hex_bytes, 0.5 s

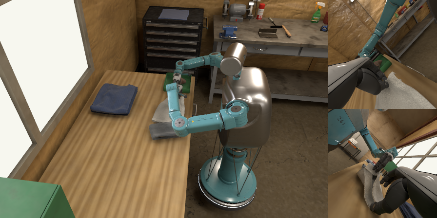R 92 1083 1513, -16 81 -57, -22 -59 -78, 59, tips 15 10 124, 22 84 126, 4 84 125. L 112 1053 1400, 6 97 22, -27 23 -94, 0, tips 16 -42 123, 21 -57 126, 4 -53 124. Base. Camera 1979, 0 64 77, 100 -1 0

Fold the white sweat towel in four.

80080080080080080061F8008008008008008008008008007F17A09667417EB800FFF800800800800800800800800800800800800
